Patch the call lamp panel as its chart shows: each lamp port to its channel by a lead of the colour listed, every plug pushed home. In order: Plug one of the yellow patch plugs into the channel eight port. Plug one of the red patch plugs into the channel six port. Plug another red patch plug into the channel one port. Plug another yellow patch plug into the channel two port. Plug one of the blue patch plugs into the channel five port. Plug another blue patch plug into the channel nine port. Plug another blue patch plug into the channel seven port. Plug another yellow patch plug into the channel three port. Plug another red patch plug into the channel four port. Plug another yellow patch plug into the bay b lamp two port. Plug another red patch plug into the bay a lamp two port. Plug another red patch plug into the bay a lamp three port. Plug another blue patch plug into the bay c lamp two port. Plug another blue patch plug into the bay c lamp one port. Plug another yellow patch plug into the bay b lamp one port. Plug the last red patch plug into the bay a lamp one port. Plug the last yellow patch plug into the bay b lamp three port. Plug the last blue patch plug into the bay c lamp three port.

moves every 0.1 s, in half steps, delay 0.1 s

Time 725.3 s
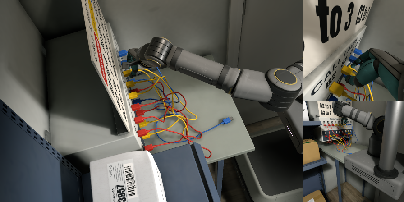C557 R453697405456589488477502597015t510521603i513559605m505537556e553672358

R551456511501494492500i500499500m500500505
R561460510505484482500m500500502
R567470506506474470500m500500502
R564488502507462457500
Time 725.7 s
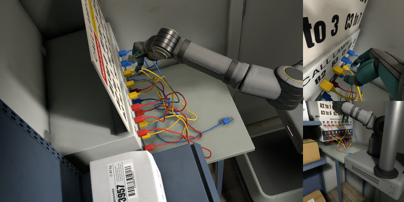C557 R460691406459590488474502597014t512520604i513559605m505536561e558668356

R562504496507452449500
R558514492506444445500
R555520490504440444500
R555522490502436444500
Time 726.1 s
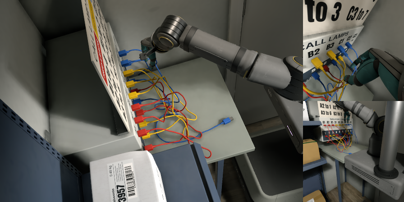C557 R470691405485598485454507588014t512521604i513558605m505536562e561661358

R555524488500434446500
R555526486499432448500
R553528485497430450500
R549530483493430452500
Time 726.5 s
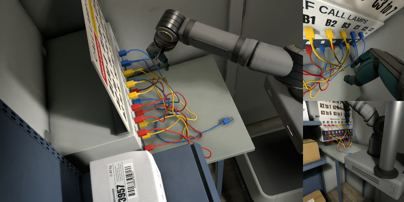C557 R480694403519597487430523568014t512521604i513558605m505536562e562656363

R547534481489428455500
R543540477487428457500
R538546473483428459500
R534550470481426461500
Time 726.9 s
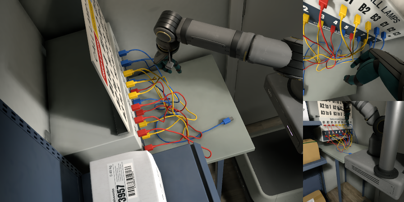C557 R489699401546589496418545536014t512521604i513558605m505536562e562653367

R532552468478426463500
R532554468476426466500
R532556466472426470500
R532556466470426472500
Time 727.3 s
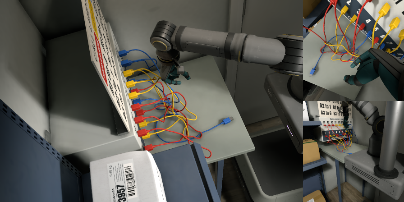C557 R495707396563577509422563498014t512521604i513558605m505536562e559654370

R534554466466426474500
R534554466464428476500e482522495
R534554468463428478500e481526491
R534554468459430481500e481532483
